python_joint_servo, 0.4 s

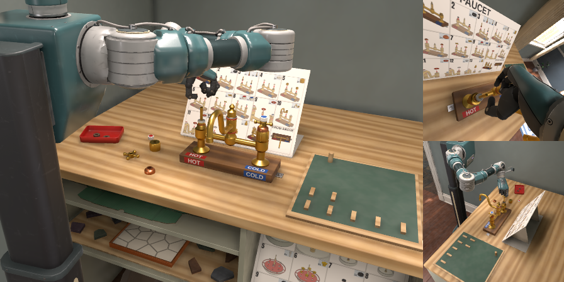R joints 85 48 -92 120 54 -108 121, 495 -184 1069, -1 0 -100, 60 -80 0, 16, tips 17 25 107, 17 68 108, 6 44 72, -10 40 63, -21 39 56. Torso joints 807. Base. Camera -636 -498 1512, 87 22 -45, 25 -97 2
arm.servo_j([1.492, 0.835, -1.613, 2.090, 0.936, -1.879, 2.119])
arm.gripper.move(0.016)
arm.move_thumb(0.017, 0.025, 0.107)
arm.move_index(0.017, 0.068, 0.108)
arm.move_middle(0.006, 0.044, 0.072)
arm.move_ring(-0.010, 0.040, 0.063)
arm.move_little(-0.021, 0.039, 0.056)
torso.move(0.807)
base.move(0.000, 0.000, 0.000)

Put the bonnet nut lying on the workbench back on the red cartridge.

arm.servo_j([1.492, 0.836, -1.612, 2.089, 0.939, -1.880, 2.116])
arm.gripper.move(0.019)
arm.move_thumb(0.017, 0.022, 0.111)
arm.move_index(0.017, 0.074, 0.115)
arm.move_middle(0.006, 0.044, 0.081)
arm.move_ring(-0.010, 0.040, 0.066)
arm.move_little(-0.021, 0.039, 0.059)
